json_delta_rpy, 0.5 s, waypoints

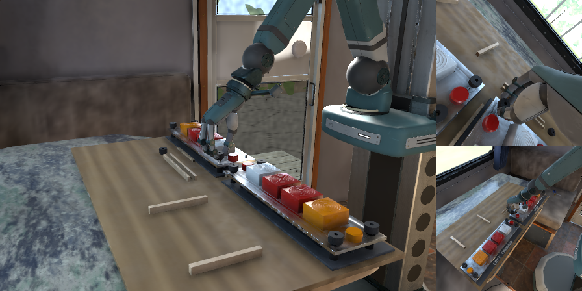R 554 53 386, 0 0 -100, 100 8 0, 14, tips 15 32 124, 24 61 126, 6 60 125. Base. Camera 941 862 681, -41 -86 -30, -90 43 0

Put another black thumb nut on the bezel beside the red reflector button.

{"arm": {"position": {"x": -0.2, "y": 0.1, "z": -6.4}, "thumb": {"thumb_x": -0.1, "thumb_y": -1.3, "thumb_z": 0.0}, "index": {"index_x": -0.2, "index_y": 0.6, "index_z": -0.1}, "middle": {"middle_x": 0.0, "middle_y": 0.7, "middle_z": -0.2}}}
